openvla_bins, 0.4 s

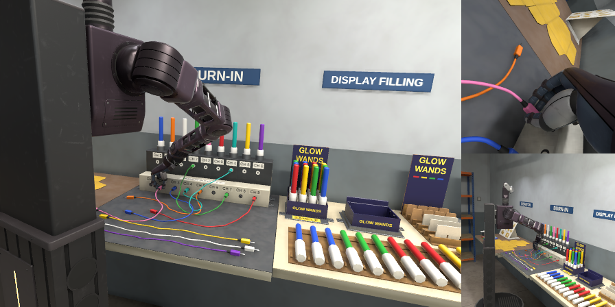R -303 141 1097, -2 92 40, -98 -9 16, 12, tips 13 26 105, 20 51 105, 5 50 106, -8 36 47, -18 35 43. Base. Camera 421, 5 -98 -20

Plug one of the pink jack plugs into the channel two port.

127 132 122 134 136 128 59 128 126 127 128 128 128 128 130 127 128 126 133 127 127 132 128 128 128
